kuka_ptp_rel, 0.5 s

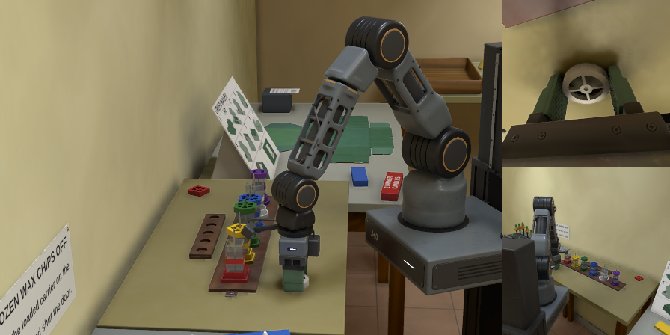R joints -17 29 119 0 32 45, 433 116 12, 0 0 -100, -47 -88 0, 54. Torso joints 496. Base. Camera 955 1569 758, -27 -91 -31, -95 30 -3

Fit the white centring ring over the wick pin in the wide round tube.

PTP_REL {A1 1.10, A2 -7.09, A3 0.43, A4 0.01, A5 6.63, A6 1.37}
GRIP(43.9)
